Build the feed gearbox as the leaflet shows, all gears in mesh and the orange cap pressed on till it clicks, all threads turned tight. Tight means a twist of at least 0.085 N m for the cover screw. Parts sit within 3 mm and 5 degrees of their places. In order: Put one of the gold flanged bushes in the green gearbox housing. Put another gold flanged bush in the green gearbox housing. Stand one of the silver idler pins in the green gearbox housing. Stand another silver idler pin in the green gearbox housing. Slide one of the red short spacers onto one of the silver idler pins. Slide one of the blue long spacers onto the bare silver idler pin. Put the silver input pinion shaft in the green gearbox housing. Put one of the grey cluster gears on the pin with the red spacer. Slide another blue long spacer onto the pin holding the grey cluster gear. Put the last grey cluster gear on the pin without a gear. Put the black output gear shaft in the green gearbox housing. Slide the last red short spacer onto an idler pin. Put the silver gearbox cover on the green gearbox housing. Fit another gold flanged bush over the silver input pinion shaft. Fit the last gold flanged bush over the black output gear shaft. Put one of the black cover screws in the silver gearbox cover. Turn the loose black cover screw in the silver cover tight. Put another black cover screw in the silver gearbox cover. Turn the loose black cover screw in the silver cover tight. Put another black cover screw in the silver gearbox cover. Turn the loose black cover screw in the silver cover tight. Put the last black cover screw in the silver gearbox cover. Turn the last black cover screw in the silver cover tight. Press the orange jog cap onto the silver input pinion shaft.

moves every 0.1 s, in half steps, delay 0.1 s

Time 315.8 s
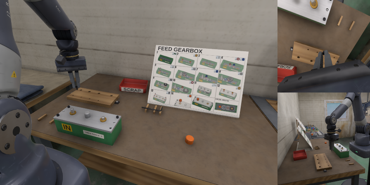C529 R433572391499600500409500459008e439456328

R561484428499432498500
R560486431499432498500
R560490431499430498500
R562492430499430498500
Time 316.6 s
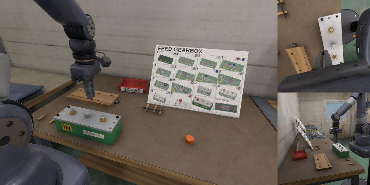C529 R460567361500600501489500401008e445449302

R562506430499430498500
R560512431499434498500
R552520440499442498500
R544524452499450498500
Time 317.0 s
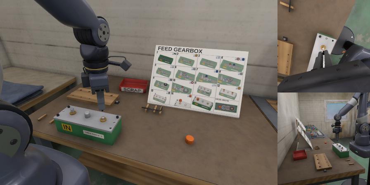C529 R473569346499600501540501408008e445448295

R529524470497468499500
R515524484497484499500
R506520493
R504512499
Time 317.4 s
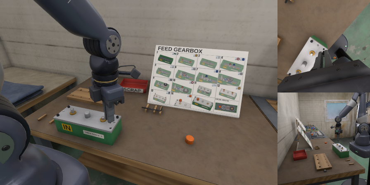C529 R479574339500600500562500422008e448448297

hold
R500502500
hold
hold
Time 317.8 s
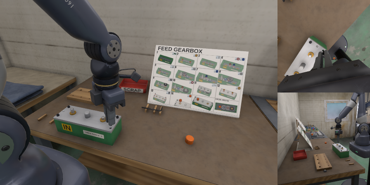C529 R480576338500600500562500422008e449449299

hold
hold
hold
R501500502
hold
R500500500
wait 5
R496508501
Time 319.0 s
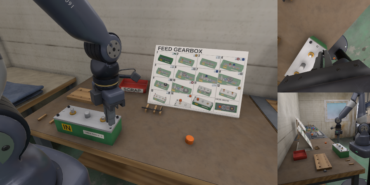C529 R480576339500600500562500422008e449449299

R494516500
R496516500500498500500
R500512500
R500514500
